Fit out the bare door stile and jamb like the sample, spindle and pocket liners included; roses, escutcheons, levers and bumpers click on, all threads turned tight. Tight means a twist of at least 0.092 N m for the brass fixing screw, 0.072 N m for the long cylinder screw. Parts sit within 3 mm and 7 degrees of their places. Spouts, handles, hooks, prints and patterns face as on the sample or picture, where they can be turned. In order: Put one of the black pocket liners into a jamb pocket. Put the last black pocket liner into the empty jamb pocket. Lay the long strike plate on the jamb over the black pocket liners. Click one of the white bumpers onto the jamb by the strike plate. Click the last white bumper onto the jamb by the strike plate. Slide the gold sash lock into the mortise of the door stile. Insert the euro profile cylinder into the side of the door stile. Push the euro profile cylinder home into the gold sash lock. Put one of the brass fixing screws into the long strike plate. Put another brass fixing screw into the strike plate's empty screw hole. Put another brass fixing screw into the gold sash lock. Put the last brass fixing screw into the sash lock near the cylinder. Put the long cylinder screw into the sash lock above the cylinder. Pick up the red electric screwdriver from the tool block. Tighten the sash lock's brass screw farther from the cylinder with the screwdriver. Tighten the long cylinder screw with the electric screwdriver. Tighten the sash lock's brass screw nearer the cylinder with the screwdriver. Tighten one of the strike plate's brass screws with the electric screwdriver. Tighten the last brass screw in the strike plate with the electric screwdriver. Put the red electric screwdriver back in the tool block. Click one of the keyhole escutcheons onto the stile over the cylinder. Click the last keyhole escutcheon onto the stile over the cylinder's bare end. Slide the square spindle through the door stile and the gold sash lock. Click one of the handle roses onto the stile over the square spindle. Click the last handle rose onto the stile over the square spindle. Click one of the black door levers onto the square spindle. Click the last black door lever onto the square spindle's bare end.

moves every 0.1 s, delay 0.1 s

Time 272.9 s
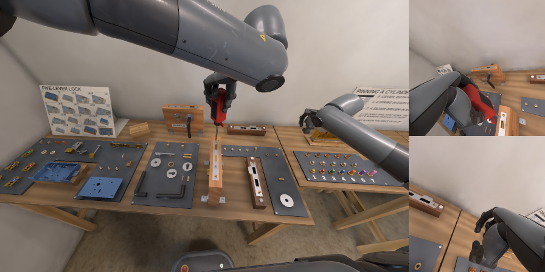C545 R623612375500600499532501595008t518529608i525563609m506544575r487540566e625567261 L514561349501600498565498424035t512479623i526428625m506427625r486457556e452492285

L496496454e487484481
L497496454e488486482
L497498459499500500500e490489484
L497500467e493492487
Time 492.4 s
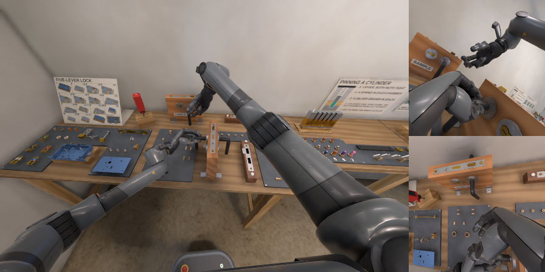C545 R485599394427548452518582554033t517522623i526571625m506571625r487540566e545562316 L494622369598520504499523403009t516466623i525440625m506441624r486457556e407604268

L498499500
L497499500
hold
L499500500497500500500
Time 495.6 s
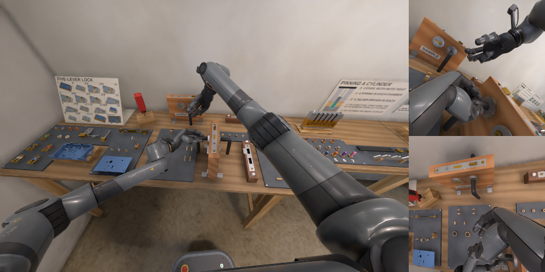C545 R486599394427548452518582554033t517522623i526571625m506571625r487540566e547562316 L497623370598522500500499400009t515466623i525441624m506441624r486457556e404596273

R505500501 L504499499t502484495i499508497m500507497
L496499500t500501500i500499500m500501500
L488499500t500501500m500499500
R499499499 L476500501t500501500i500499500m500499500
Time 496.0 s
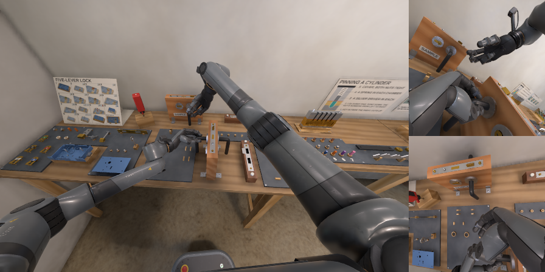C545 R486599394427548452518582554033t517522623i526571625m506571625r487540566e544562316 L494622369598522499499499400012t515468623i525439625m506440625r486457556e400595273

R496499499 L466500502t500501499i500499499m500498499
R494499499 L468500501500499500500t500503500i500496500m500498499r500500501
L478500500t501509500i501490500m500491499r500501505
L489500500
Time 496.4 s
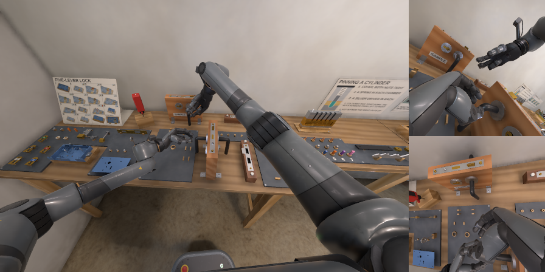C545 R485599394427548451518582554033t517522623i526571625m506571625r487540566e545562316 L483622370598521500500499400017t515470623i525436624m506437624r486458557e396591271

R503500500 Lm500494500r500501505
R503500500 Li500498500r500501505
R503500500 L501500500r500501505
R501500500
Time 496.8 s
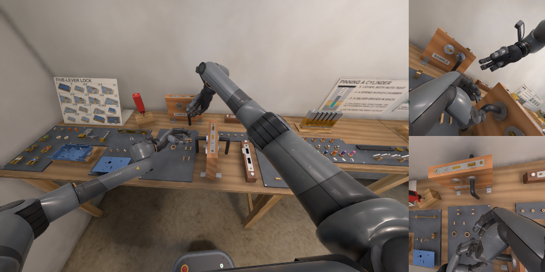C545 R485599394427548452518582554033t517522623i526571625m506571625r487540566e544562316 L480622370598521500500499400032t516477623i526429625m506429624r487459564e394590270

hold
Lr500500501
hold
hold
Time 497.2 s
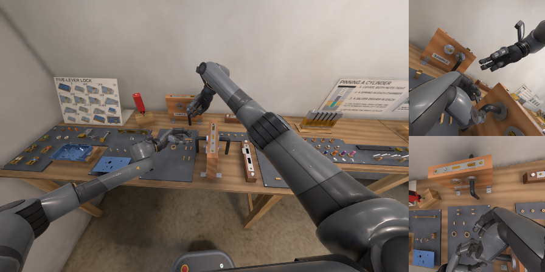C545 R485599394427548452518582554033t517522623i526571625m506571625r487540566e545562316 L481622370598521500500499400032t516478623i526429625m506429624r487460566e395590270

hold
hold
hold
hold
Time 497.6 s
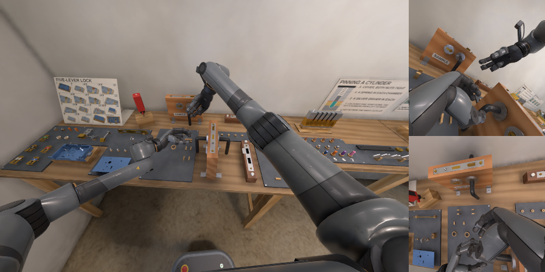C545 R485599394427548452518582554033t517522623i526571625m506571625r487540566e545562316 L481622370598521500500499400032t516478623i526429625m506429624r487460567e395590270

hold
hold
hold
hold
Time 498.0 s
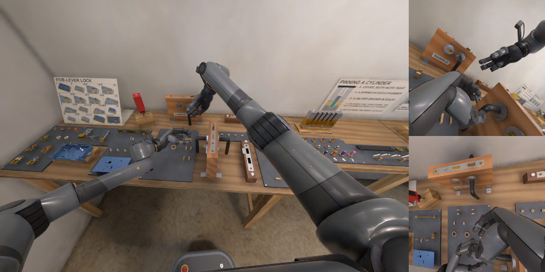C545 R485599394427548452518582554033t517522623i526571625m506571625r487540566e545562316 L481622370598521500500499400032t516478623i526429625m506429624r487460567e395590270

done
